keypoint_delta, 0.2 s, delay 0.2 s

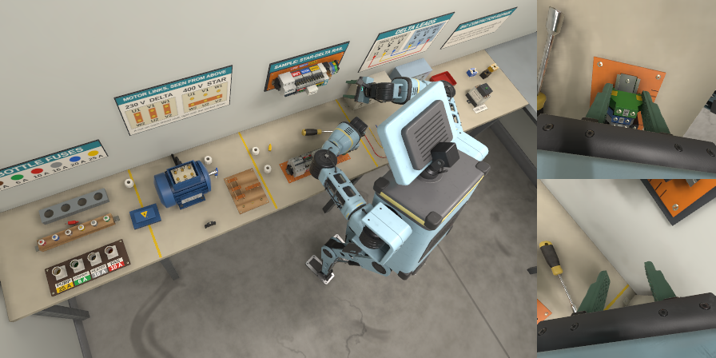R 558 1303 1052, -50 69 53, 9 -56 82, 53. L 589 1524 857, -1 100 -1, 43 0 -90, 41. Base. Camera 1560, 13 91 40, 99 -14 0

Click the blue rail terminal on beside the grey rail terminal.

R500500500500501500500501500 L492504498495500509504500490 B500500500
